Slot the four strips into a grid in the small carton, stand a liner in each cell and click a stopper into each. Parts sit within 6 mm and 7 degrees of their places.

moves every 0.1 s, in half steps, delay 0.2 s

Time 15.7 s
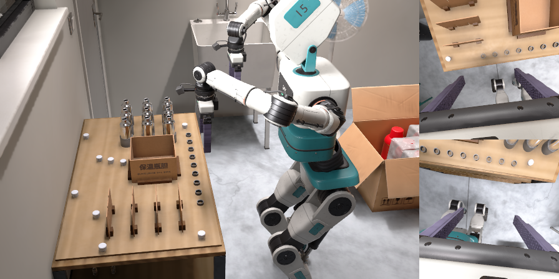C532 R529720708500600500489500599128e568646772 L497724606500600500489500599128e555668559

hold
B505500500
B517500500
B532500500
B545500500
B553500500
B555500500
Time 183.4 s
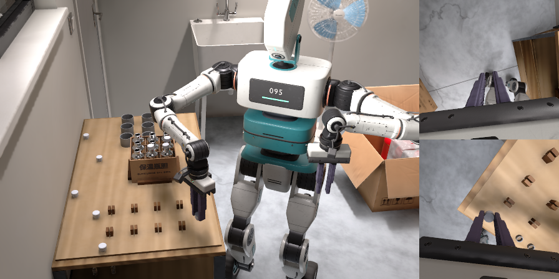C532 R490765559500600499440501580026e456698627 L595742556500600500400500504020e669687562

R470428566
R467432571
R463444577
R460456584
R457472590
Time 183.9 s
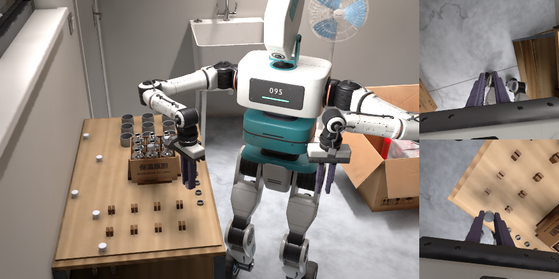C532 R481746578500600499440501580026e445690644 L595742556500600500400500504020e669687562

R455484590
R455494592
R456498594
R456500594
R455500592
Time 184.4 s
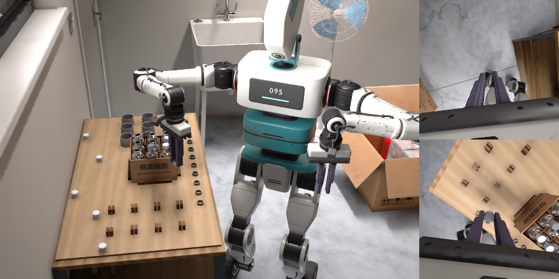C532 R469741603500600499440501580026e438689671 L595742556500600500400500504020e669687562

R455502592
R455500592
R455500592
R456502594
R456504594e545496601
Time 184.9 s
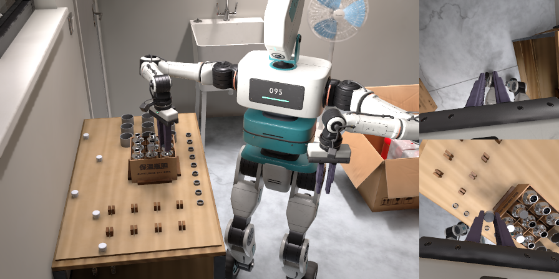C532 R456741631500600499440501580026e443687702 L595742556500600500400500504020e669687562

R455506592
R457512586
R460516580
R469514558
R481510539
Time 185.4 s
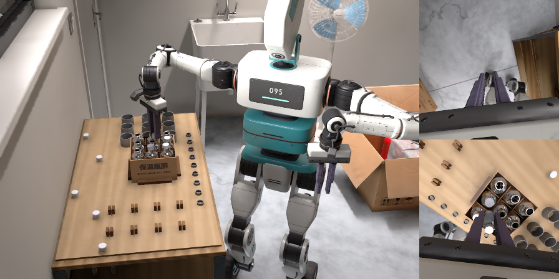C532 R444744655500600499440501580026e458686727 L595742556500600500400500504020e669687562

R490506519
hold
hold
hold
R500510500
R500522500
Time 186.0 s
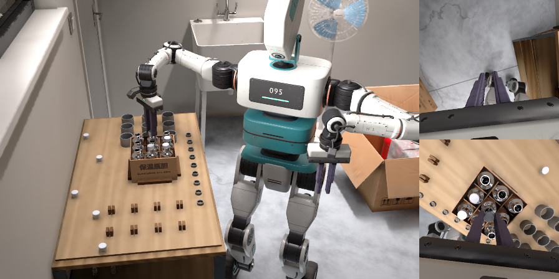C532 R442745658500600500440500580026e462685731 L595742556500600500400500504020e669687562

R502530500
R502532500
R500532500
R500530500500500498500e498504496
R502528500e498504496
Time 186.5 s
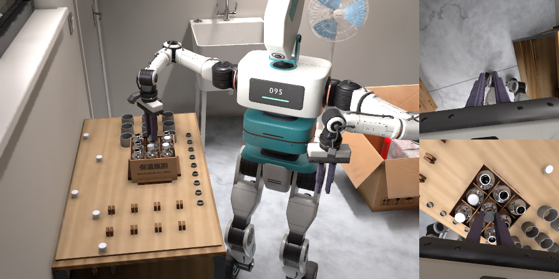C532 R443753658500600500440500580026e462684731 L595742556500600500400500504020e669687562

R504532503501500496500e498504498
R502534504
R501532504
R501524504
R500516502502500498500
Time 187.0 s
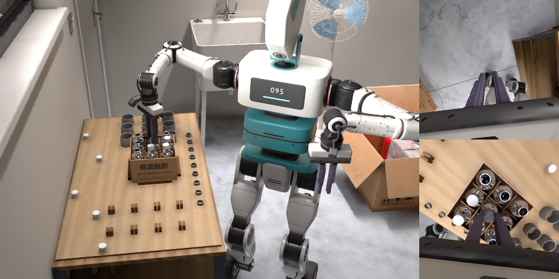C532 R443754658500600500440500580026e462685731 L596743556500600500400500504020e669687562

R500508502500500500500
R500504502
R500502502
hold
hold
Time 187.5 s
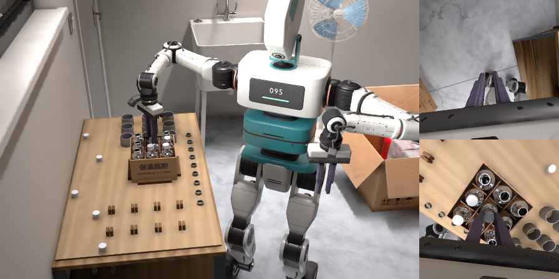C532 R443754658500600499440501580026e462685731 L595742556500600500400500504020e669687562

R500502500502500500523
hold
hold
R500502502500500500500
hold
hold
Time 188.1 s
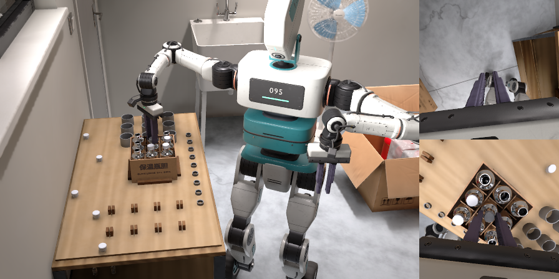C532 R443754658500600500440500580049e462685731 L595742556500600500400500504020e669687562

R500490498
R500472498
R490456503
R475450507
R453458512
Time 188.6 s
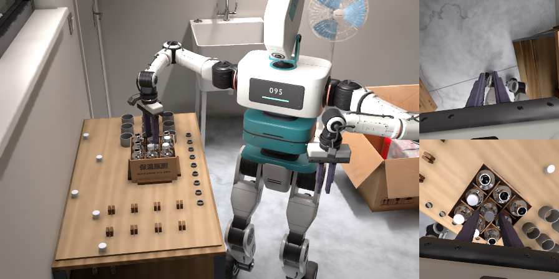C532 R442750658500600500440500580049e462685731 L595742556500600500400500504020e669687562

R428476517e488504487
R408496522e486504486
R402510523e484504484
R404524522
R408540522
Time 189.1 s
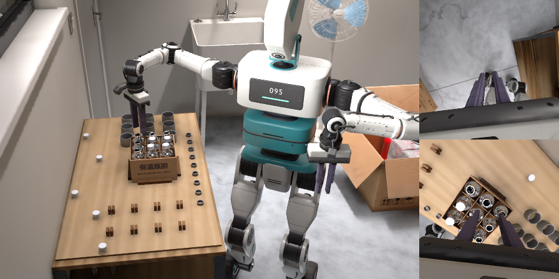C532 R425743663501600500440501580049e459686728 L595742556500600500400500504020e669687562

R414556521
R420564520
R422566520
R422568520
R424566518
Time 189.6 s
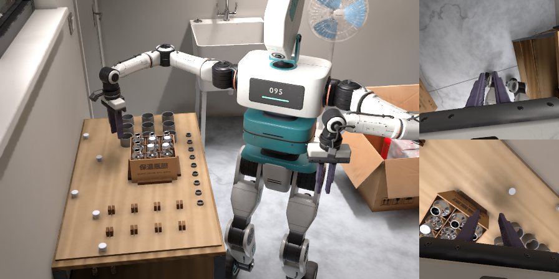C532 R401756669502600500440501580049e453686720 L595742556500600500400500504020e669687562

R428564517
R439552514
R457538512
R475522507
R490510503
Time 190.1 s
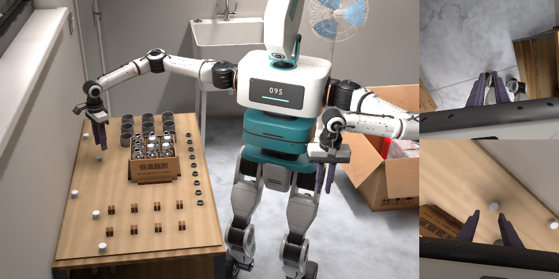C532 R382772673501600500440501580049e446688708 L595742556500600500400500504020e669687562

hold
R500500500500500502500
hold
hold
R500516500
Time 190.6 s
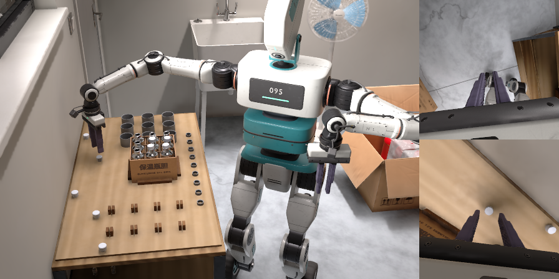C532 R381773674500600500440500580049e445688708 L595742556500600500400500504020e669687562

R500532500
R500542500
R500546502
R500540500
R500530500
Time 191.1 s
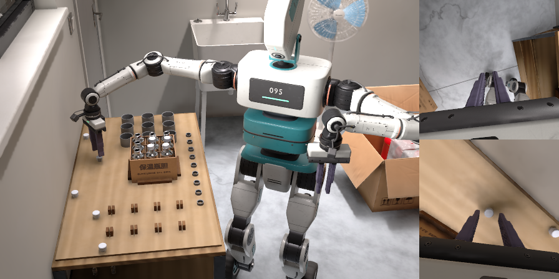C532 R381782674500600500440500580049e444689705 L595742556500600500400500504020e669687562

R500516502
hold
hold
hold
R500500498500500500460
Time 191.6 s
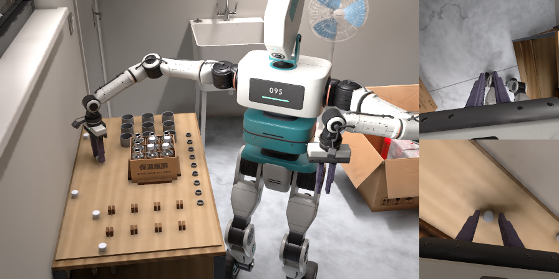C532 R381786674500600500440500580049e444690704 L595742556500600500400500504020e669687562

R500500498500500500460
R500500500500500500460
hold
R500500500500500500472
hold
R500488500
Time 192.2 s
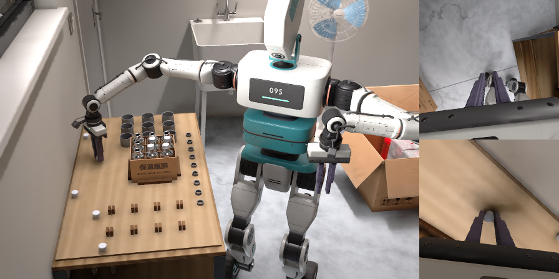C532 R381786674500600500440500580026e444690704 L595742556500600500400500504020e669687562

R502468500
R506446499
R512426500
R522410499e517492542
R534404500e522498548
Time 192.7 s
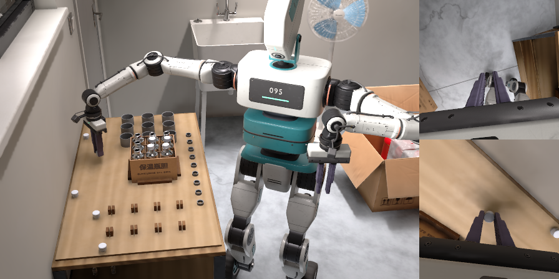C532 R383772674500600500440500580026e446687709 L595742556500600500400500504020e669687562

R542404501
R548406500
R560414498
R574426499
R589448499
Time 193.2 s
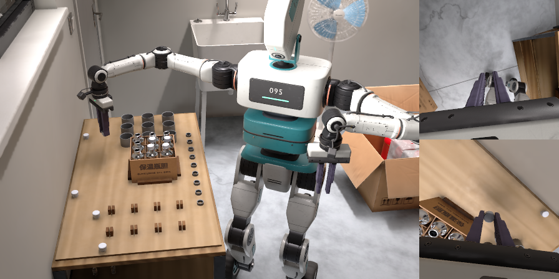C532 R394749674499600500440499580026e453686721 L595742556500600500400500504020e669687562

R603472499
R609492498e542506545
R610504496
R608512496
R602516497
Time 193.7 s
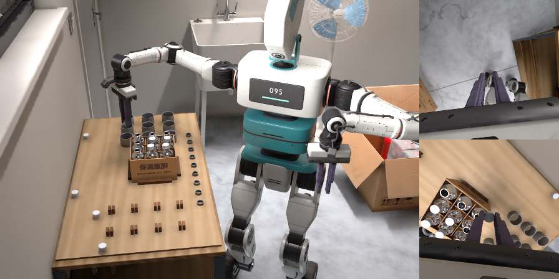C532 R424742673498600500440499580026e465686734 L595742556500600500400500504020e669687562

R589516499e536506528
R564514498e525510519
R538510497
hold
hold
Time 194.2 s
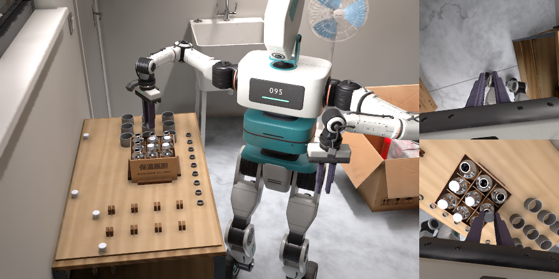C532 R441745673499600500440500580026e473687740 L595742556500600500400500504020e669687562

hold
R502514500
R502526502
R502530502
R502530500
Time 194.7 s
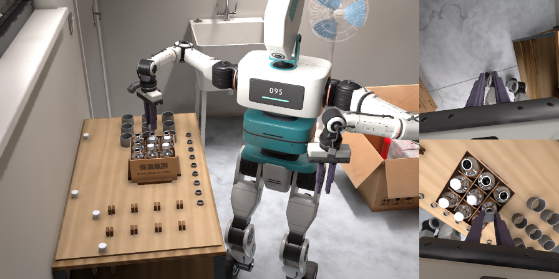C532 R441749673500600500440500580026e474687740 L595742556500600500400500504020e669687562

R502530500
R502530500500500498500
R502528500
R502534502501500496500
R502534504
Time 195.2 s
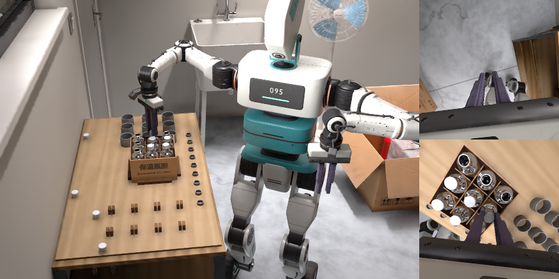C532 R442754673500600500440500580026e474687740 L596742556500600500400500504020e669687562

hold
R502524504499500496500
R500516502500500498500e502508502
R500510502
R500504502500500500500
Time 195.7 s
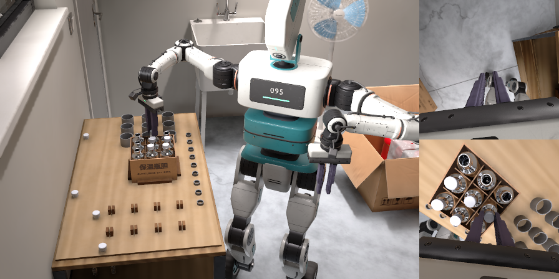C532 R441754673500600500440500580026e474687740 L595743556500600500400500504020e669687562

R500502500
hold
hold
hold
R500502500500500500523
hold
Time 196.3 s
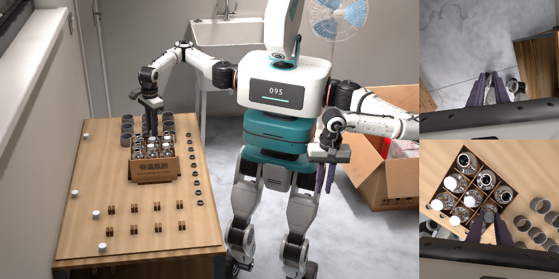C532 R441754673500600500440500580026e474687741 L595742556500600500400500504020e669687562

hold
R500502500
hold
hold
R500490500
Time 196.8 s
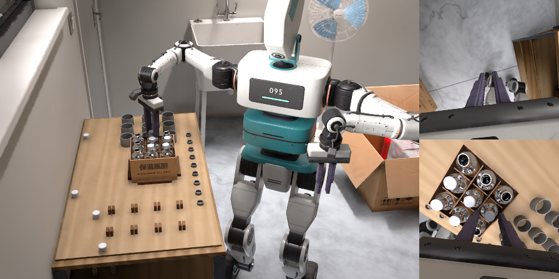C532 R441754673500600500440500580049e474687741 L595742556500600500400500504020e669687562

R500470500
R495456493
R489452477
R478460454498500500500e451506464
R467476430498500502500
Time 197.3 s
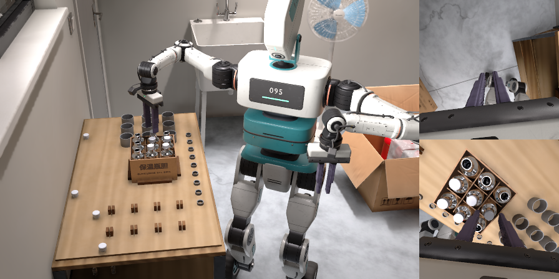C532 R440746671499600500440500580049e471686739 L595742556500600500400500504020e669687562

R459492413497500504500
R456504407497500504500
R456512407497500504500
R456522409497500506500
R456530409495500507500
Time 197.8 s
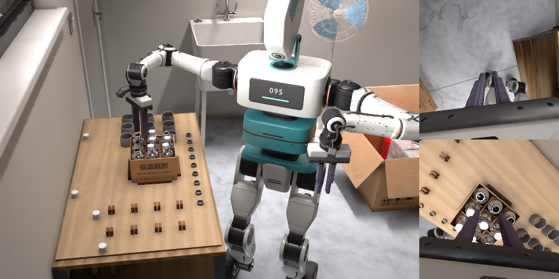C532 R428744646496600497440500580049e453686721 L595742556500600500400500504020e669687562

R458536411495500507500
R459540413495500507500
R457540415495500507500
R457540415495500507500
R457540413
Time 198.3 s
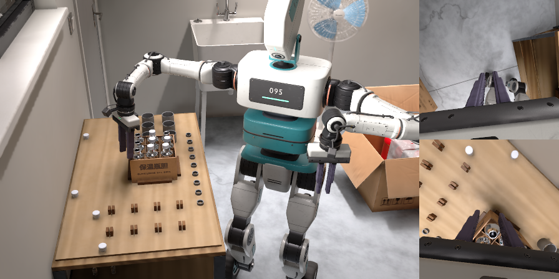C532 R418753624492600494440500580049e442688700 L595742556500600500400500504020e669687562

R457540413497500506500e481510418
R457540413495500507500
R455538413495498507500
R455540415495498507500
R457538415495500507500
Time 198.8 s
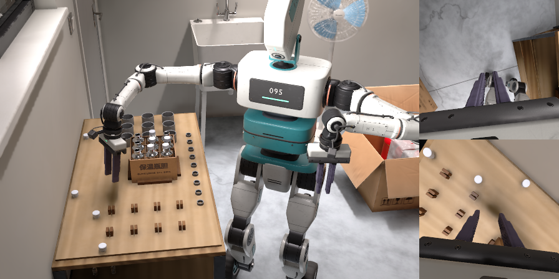C532 R406764600488599491440500580049e438692676 L595742556500600500400500504020e669687562

R460536420495500507500
R465530434
R474522455497500504500
R483512474
R491504491499500504500
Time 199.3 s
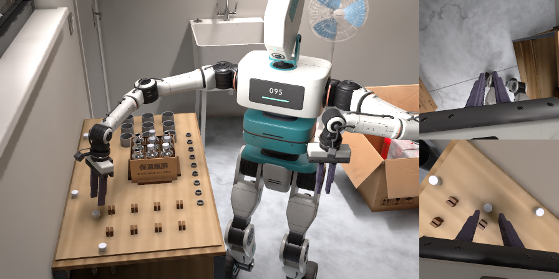C532 R397773580485598488440500580049e441697655 L595742556500600500400500504020e669687562

hold
hold
hold
hold
R500514500
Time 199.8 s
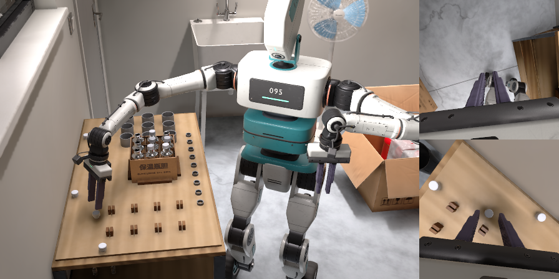C532 R396773579483598488440500580049e442698654 L595742556500600500400500504020e669687562

R500530500
R500542500
R498546502
R500540500e505512493
R500530500e503506492
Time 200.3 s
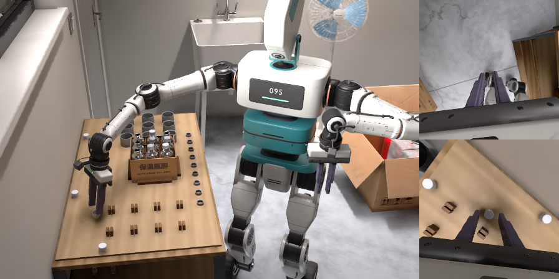C532 R396782579483598488440500580049e443701652 L595742556500600500400500504020e669687562

R500516500
hold
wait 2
R500500500500500500460
R500500500500500500460
R500500500500500500460
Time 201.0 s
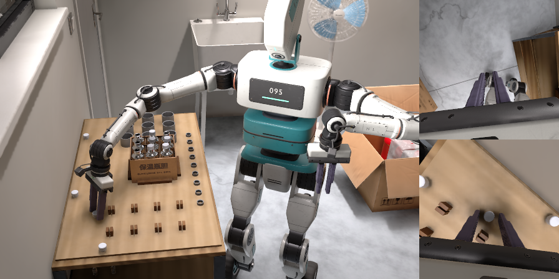C532 R396786579483598488440500580049e443702651 L595742556500600500400500504020e669687562

hold
R500500500500500500464
hold
R500490500
R500470500
